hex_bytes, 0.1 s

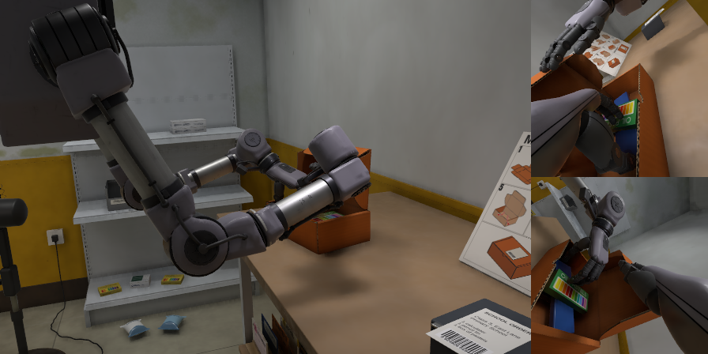R 169 239 1006, 42 78 47, -18 -43 88, 29, tips 55 104 74, 30 144 96, 5 151 104, -20 143 100, -44 123 85. L 68 335 1112, 19 98 0, -82 16 54, 60, tips 15 -9 124, 24 -85 125, 5 -84 125, -14 -85 122, -36 -85 109. Base. Camera 387, -1 21 98, 100 5 0

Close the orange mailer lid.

800800800800800800BC88008008008008008008008008008008008008008008008008008008008008006638008008007F48047F9800800800800800800800800800800800800
